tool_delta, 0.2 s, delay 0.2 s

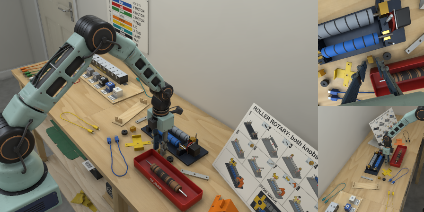R 20 853 956, 0 100 0, 64 0 -77, 34. Base. Camera 888, 1 56 83, 100 -2 0

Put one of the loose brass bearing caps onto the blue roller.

R500500503500500500500 B500500500
